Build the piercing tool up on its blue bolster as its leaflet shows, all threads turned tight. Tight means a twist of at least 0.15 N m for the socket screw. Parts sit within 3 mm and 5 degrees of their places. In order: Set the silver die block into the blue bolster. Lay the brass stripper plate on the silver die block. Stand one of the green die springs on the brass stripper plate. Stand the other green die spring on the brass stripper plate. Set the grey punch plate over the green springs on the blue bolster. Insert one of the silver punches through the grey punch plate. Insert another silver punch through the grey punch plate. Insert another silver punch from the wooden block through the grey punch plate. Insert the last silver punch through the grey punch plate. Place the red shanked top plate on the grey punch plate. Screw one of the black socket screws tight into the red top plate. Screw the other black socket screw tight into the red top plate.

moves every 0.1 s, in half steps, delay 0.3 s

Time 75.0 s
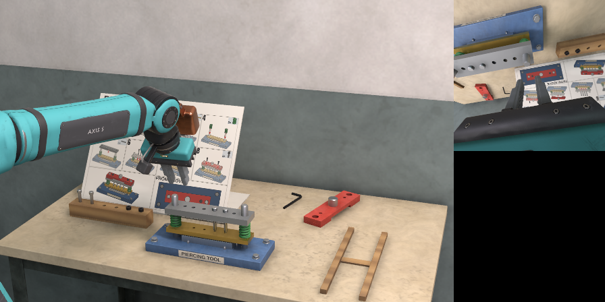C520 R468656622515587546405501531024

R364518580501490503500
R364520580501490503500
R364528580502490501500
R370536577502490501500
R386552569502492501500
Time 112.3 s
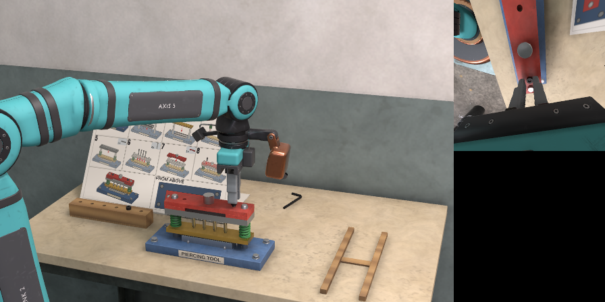C520 R502660602500600500515500599016

R499500497500362500500
R499502497502360501500
R499502497502360501500
R498502499502360501500
R498500499500362500500
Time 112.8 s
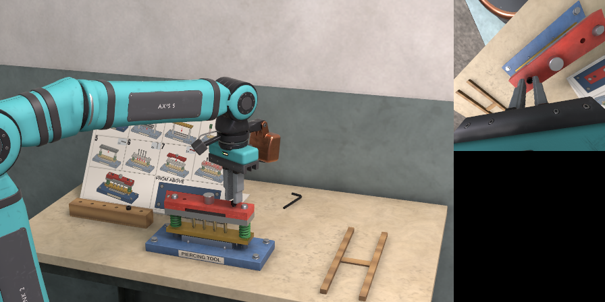C520 R502660602500600499424500565016

R500500500500362500500
R501500498500360500500
R501502498500360500500
R498502499500360500500
R498502499500362500500
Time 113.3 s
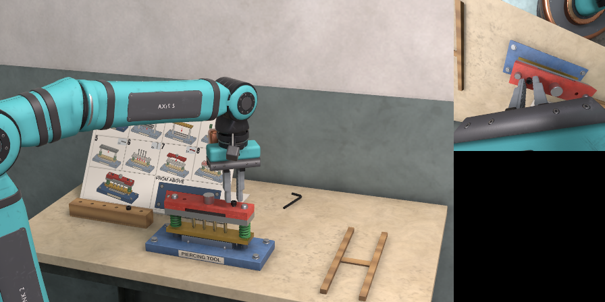C520 R502660602500600500405500469016

R498500499500362500500
R499502497500366500500
R499508497500396500500
R498514499500432500500
R498512499500466500500
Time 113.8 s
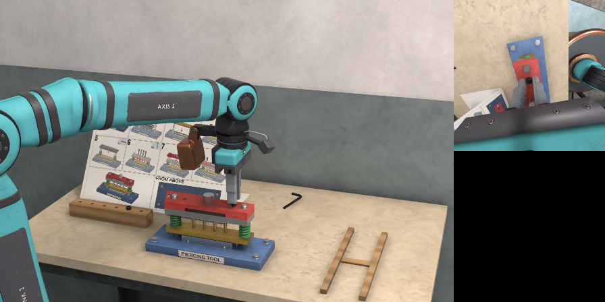C520 R502660602500600500477500403016

R498508499500486500484
hold
hold
hold
R499502497499508502500
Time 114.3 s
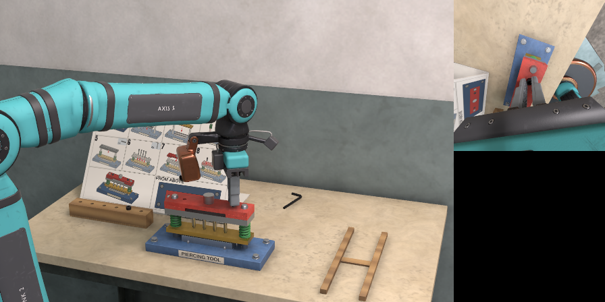C520 R502661602500600500518500402011

R499502497499548502500
R499504497500592500500
R499504497500624500500
R499504497500638500500
R499504497500642500500
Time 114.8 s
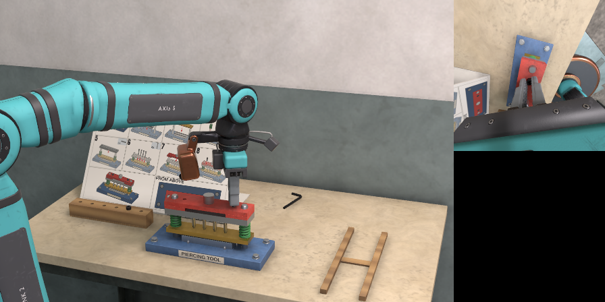C520 R502661602500600500504500400011

R499504497500642500500
R499504497500642500500
R499504497500644500500
R499504497500644500500
R499504497500644500500
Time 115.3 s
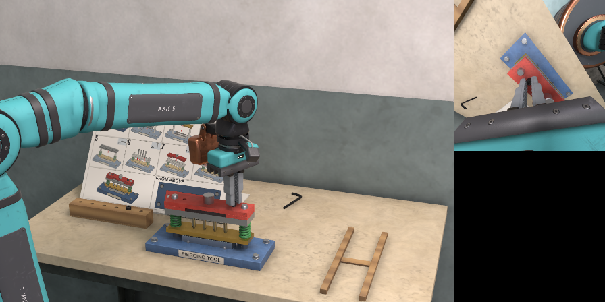C520 R502661602500600500418500442011

R499504497500642500500
R499504497500642500500
R499504497500642500500
R499504497500644500500
R499504497500644500500
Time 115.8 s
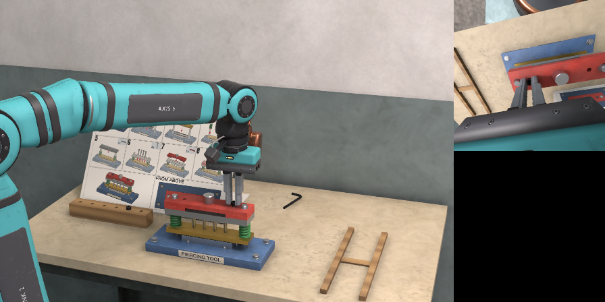C520 R502661602500600500409500541011

R499504497500644500500
R499504497499644502500
R499504497499644502500
R499504497499642502500
R499504497497642501500
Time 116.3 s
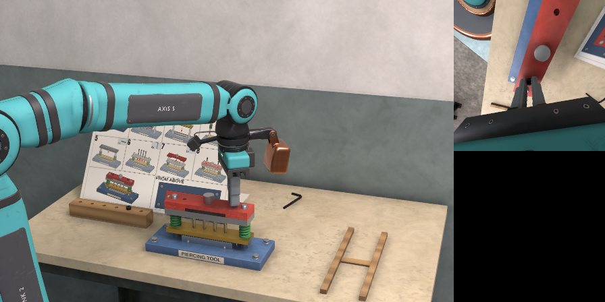C520 R502662602500600501489499599011

R499504497497642501500
R499504497497644501500
R499504497500644500500
R499504497500644500500
R499502497500640500500
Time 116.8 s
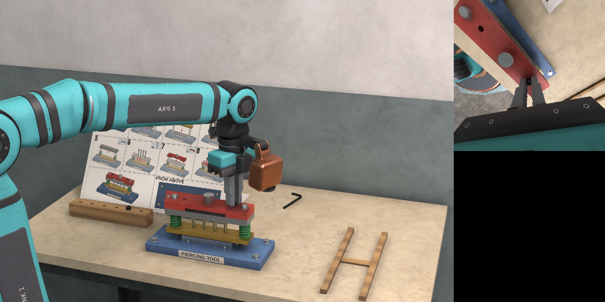C520 R502662602500600500580500560011

R499502497499606502500
R499502497499560502500
hold
hold
hold
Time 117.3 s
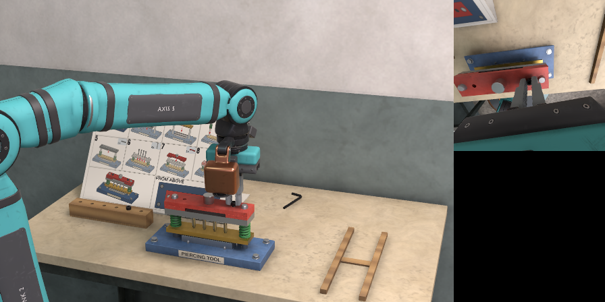C520 R502662602500600500596500471011

hold
R499502497500502500510
R499502497500502500505
R501502498
hold
R500500500500482500500
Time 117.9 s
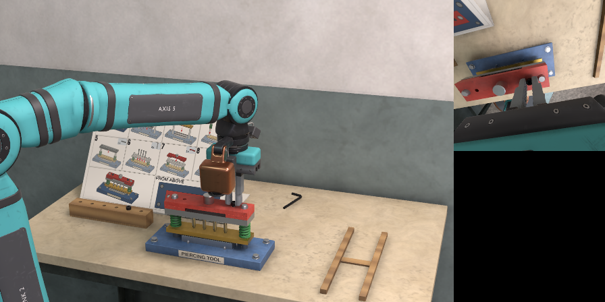C520 R502662602500600500594500466018

R500494500500440500500
R498490499500400500500
R498490499501374498500
R499494497501364498500
R499498497501360498500
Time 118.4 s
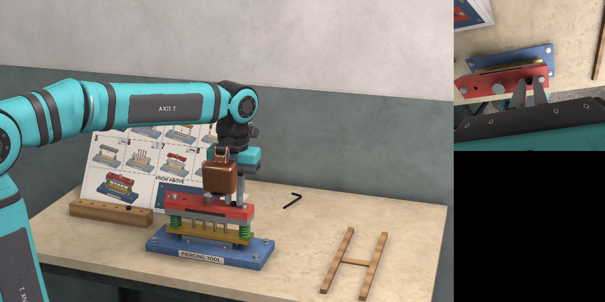C520 R502661602499600500597501476016

R499500497500360500500
R498502499500360500500
R498502499500360500500
R498502499501360498500
R498500499501362498500
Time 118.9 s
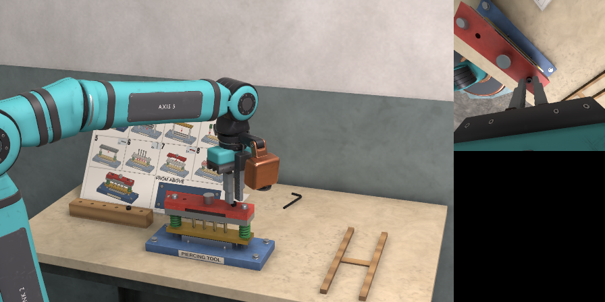C520 R502660602500600500575500566016

R498500499500362500500
R499500497500362500500
R499502497500360500500
R499502497502360501500
R498502499502360501500
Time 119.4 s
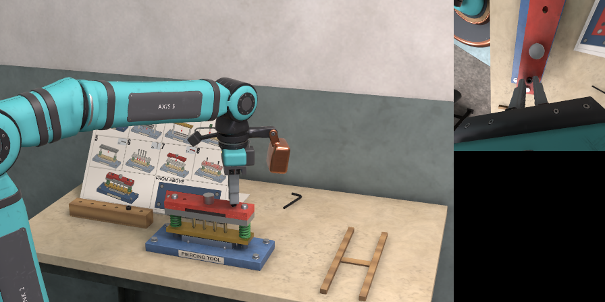C520 R502660602500600500483500599016

R498500499502362501500
R498500499500362500500
R501500498500362500500
R501502498500360500500
R501502498500360500500
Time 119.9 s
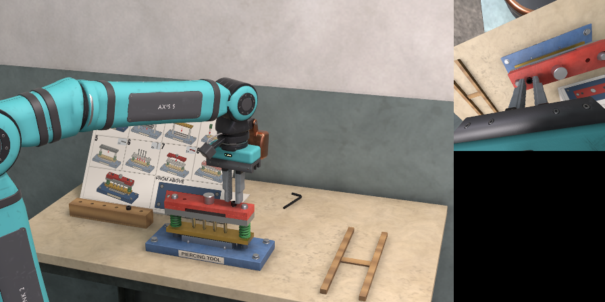C520 R502660602500600500407500537016

R498502499500360500500
R498500499500360500500
R498500499500360500500
R498500499500362500500
R498502499500370500500
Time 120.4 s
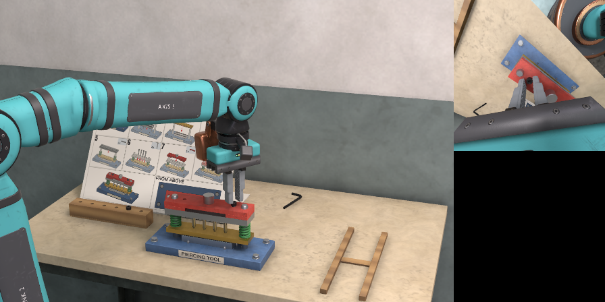C520 R502660602500600500420500440016

R499508497499400502500
R499512497499436502500
R499512497500468500500
R498508499500488500484
hold
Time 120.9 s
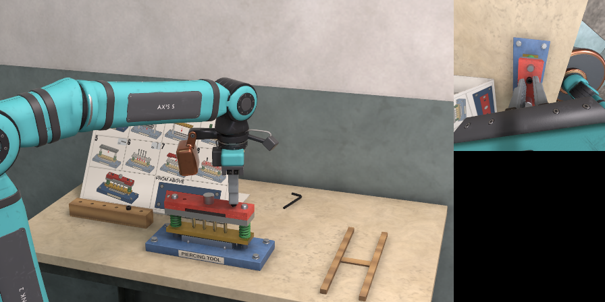C520 R502660602500600500503500400016

hold
hold
R499502497500510500500
R499502497500550500500
R499502497500594500500
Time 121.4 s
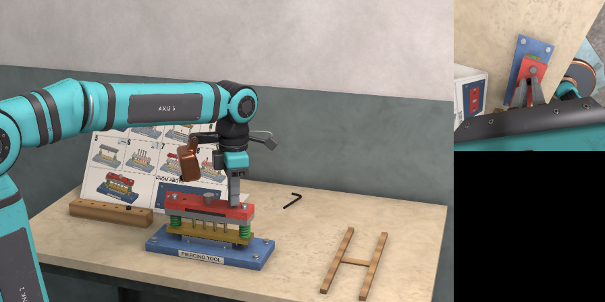C520 R502662602500600500517500401011

R499502497500626500500
R499502497500638500500
R499502497500642500500
R499502497500644500500
R499502497500644500500
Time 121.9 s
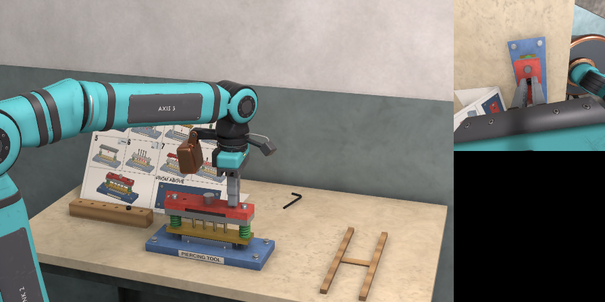C520 R502662602500600500465500406011

R499502497500644500500
R499502497500642500500
R499502497500642500500
R499502497500642500500
R499502497500644500500
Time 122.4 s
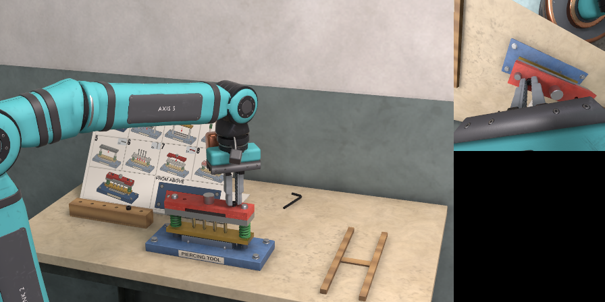C520 R502662602500600500402500483011

R499502497500644500500
R499502497500644500500
R499502497498642499500
R499502497497642501500
R499502497499640502500
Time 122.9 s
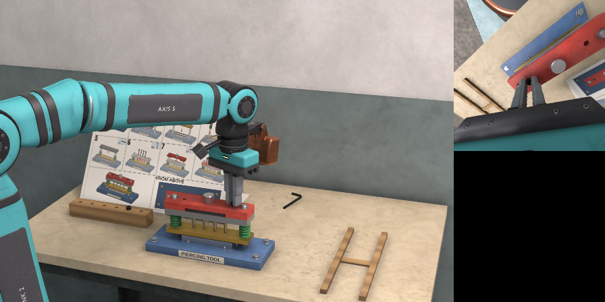C520 R502662602500600501435499576011

R499502497500642500500
R499502497498642499500
R499502497498642499500
R499502497498642499500
R499502497500642500500
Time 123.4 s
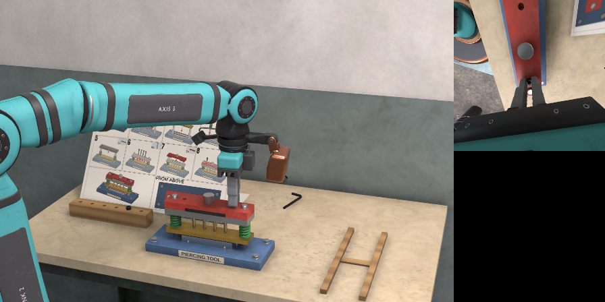C520 R502662602500600501533499594011

R499502497499642502500
R499502497499640502500
R499502497499636502500
R499502497500600500500
R499502497500556500500
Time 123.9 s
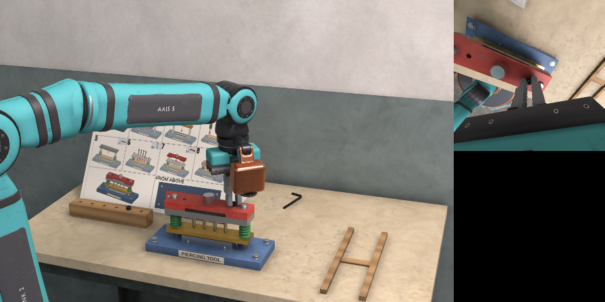C520 R502662602500600500596500529011

hold
hold
hold
hold
R499502497500498500510
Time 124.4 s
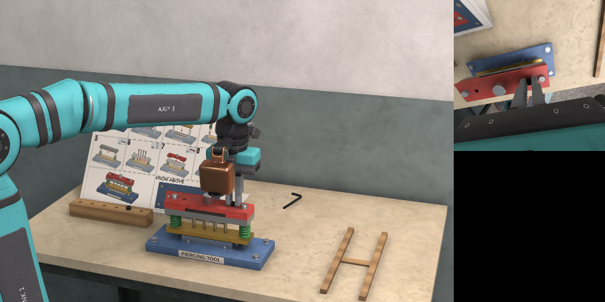C520 R502662602500600500594500465011

R499502497500498500505
R501502498
hold
R500498500500480500500
R500494500500436500500
R500490500500396500500
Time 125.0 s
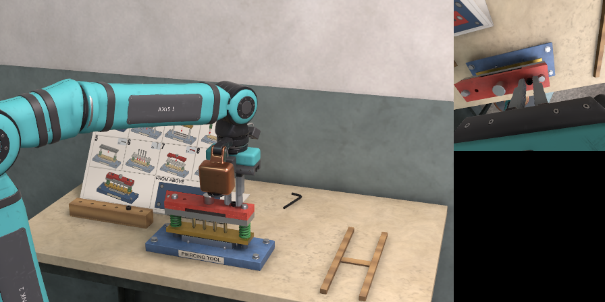C520 R502662602500600500594500465015

R499492497500372500500
R499496497500364500500
R499500497500360500500
R498502499501360498500
R498502499501360498500
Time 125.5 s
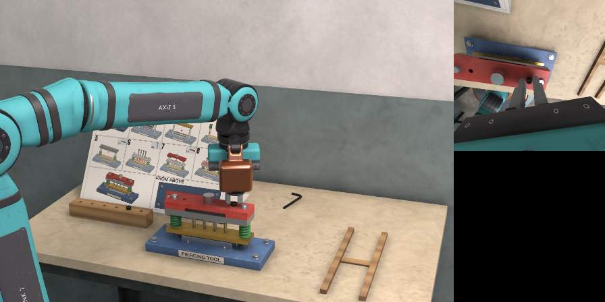C520 R502661602500600500599500513016

R498500499501360498500
R498500499500360500500
R498500499500362500500
R499502497500362500500
R499502497500362500500
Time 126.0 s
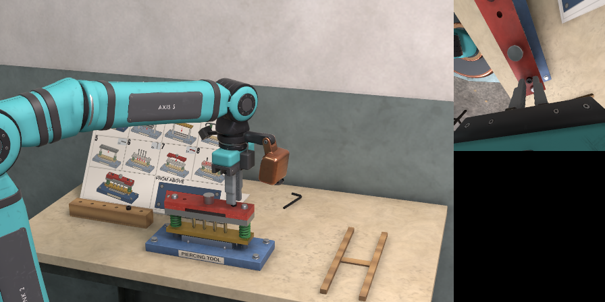C520 R502660602500600500550500587016

R499502497500360500500
R498500499502360501500
R498500499502360501500
R498500499502362501500
R499502497500362500500
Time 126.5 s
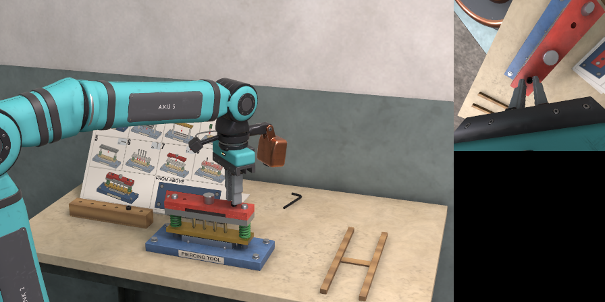C520 R502660602500600499443501582016

R499502497500360500500
R499502497500360500500
R500500500500360500500
R500500500500362500500
R500500500500362500500
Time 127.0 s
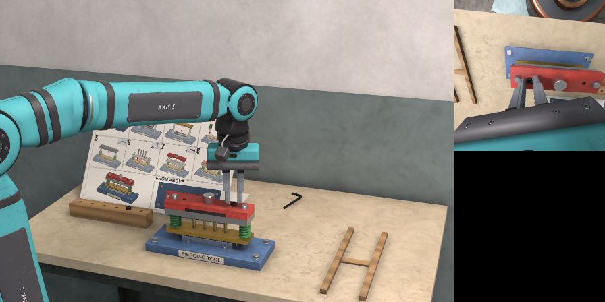C520 R502660602500600500400500495016

R498502499500360500500
R498502499500360500500
R498502499499372502500
R499508497499404502500
R499510497500440500500
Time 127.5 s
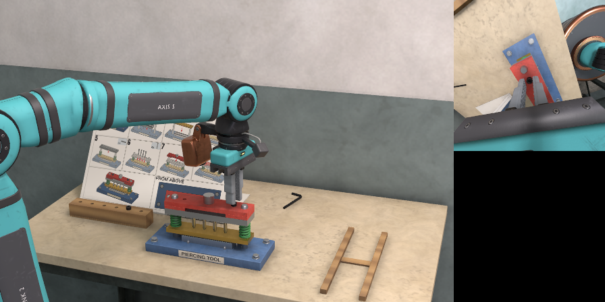C520 R502660602500600500452500412016

R499510497500470500500
R498506499500488500484
hold
hold
hold
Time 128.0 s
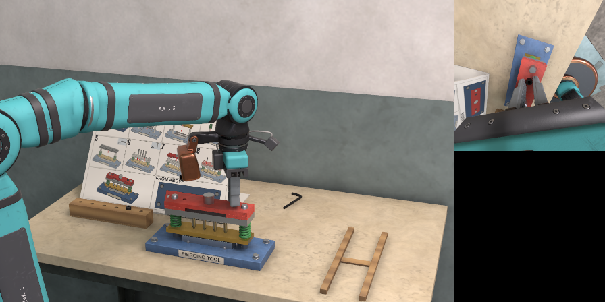C520 R502662602500600500516500401016

R499502497500516500500
R499502497500556500500
R499502497500598500500
R499502497500628500500
R499502497500638500500
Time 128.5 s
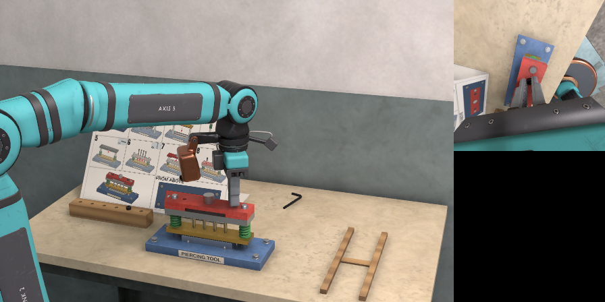C520 R502662602500600500513500401011

R499502497500642500500
R499502497500642500500
R499502497500644500500
R499502497500644500500
R499502497500642500500
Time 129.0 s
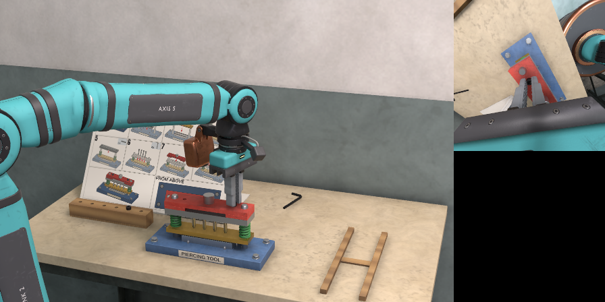C520 R502662602500600500429500430011

R499502497500642500500
R499502497500642500500
R499502497500644500500
R499502497498642499500
R499502497498642499500
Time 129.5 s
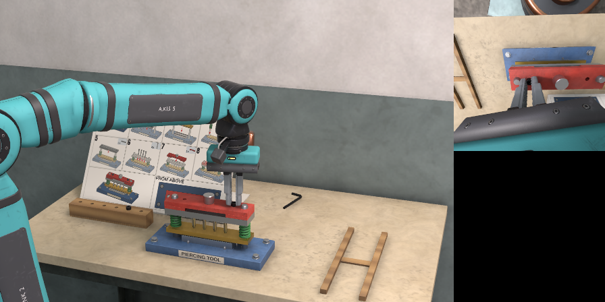C520 R502662602500600500403500526011

R499502497500642500500
R499502497500642500500
R499502497500642500500
R499502497499642502500
R499502497499642502500
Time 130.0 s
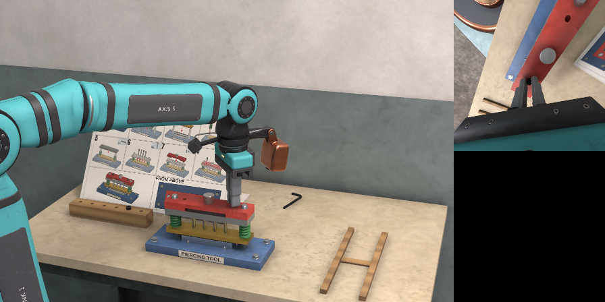C520 R502662602500600501474499596011

R499502497499642502500
R499502497498642499500
R499502497497642501500
R499502497497642501500
R499502497499640502500
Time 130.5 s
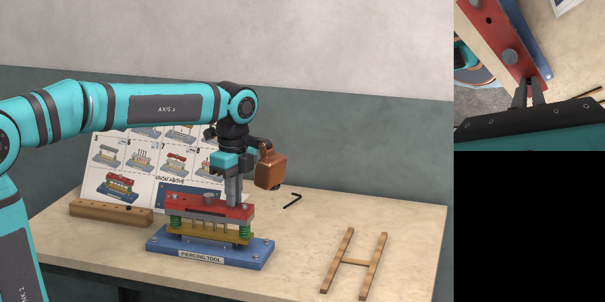C520 R502662602500600501562499578011

R499502497500634500500
R499502497500596500500
hold
hold
hold
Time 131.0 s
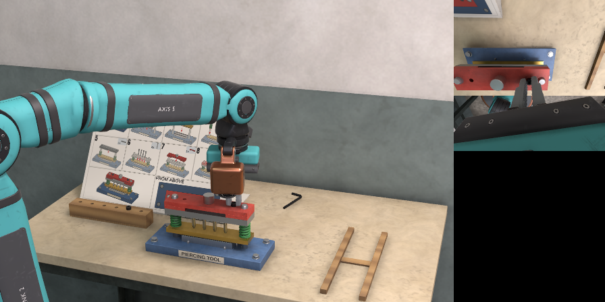C520 R502662602500600500598500479011

hold
hold
R499502497500500500510
R499502497500500500505
R501502498
hold
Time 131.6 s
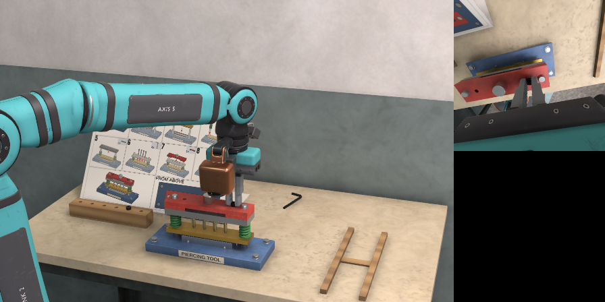C520 R502662602500600500594500465011

R500498500500474500500
R501494498500430500500
R501492498500390500500
R498494499500370500500
R498498499500362500500
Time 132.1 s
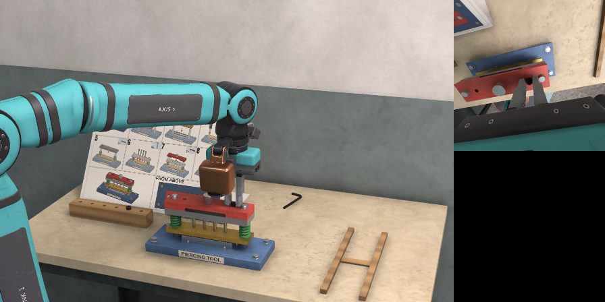C520 R502662602500600500595500468015

R498500499501360498500
R498500499501360498500
R498500499501360498500
R498500499500360500500
R499500497500360500500
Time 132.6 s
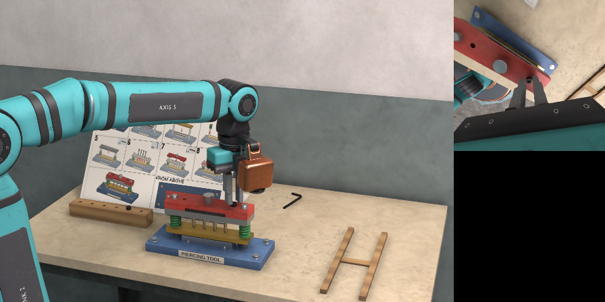C520 R502661602499600500585501553016

R499502497500360500500
R499502497500360500500
R498502499500360500500
R498500499502360501500
R498500499502362501500
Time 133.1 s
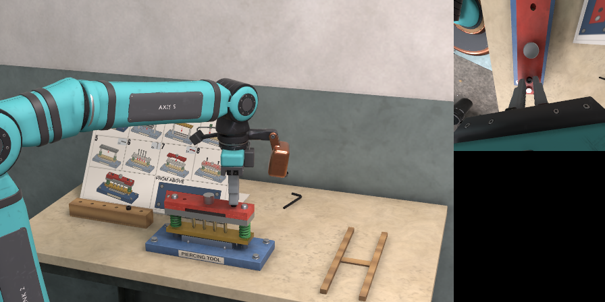C520 R502661602500600500498500600016

R499500497502362501500
R499502497500360500500
R499502497500360500500
R498502499500360500500
R498500499502360501500
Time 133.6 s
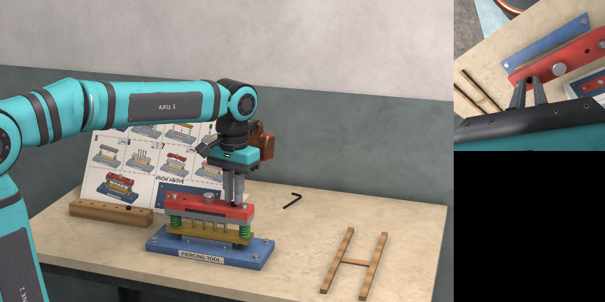C520 R502661602500600500414500551016

R500504500502380501500
R501510498500414500500
R501512498500450500500
R498510499
R498506499500492500484
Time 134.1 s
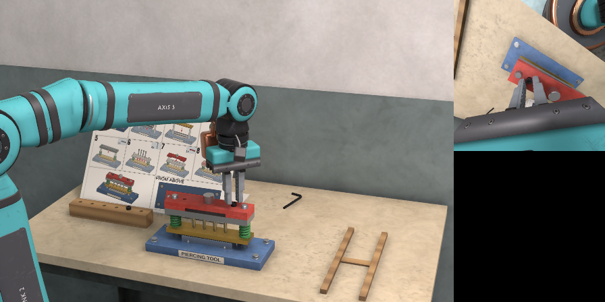C520 R502661602500600500411500454016

hold
hold
hold
R498502499500524500500
R498502499500568500500
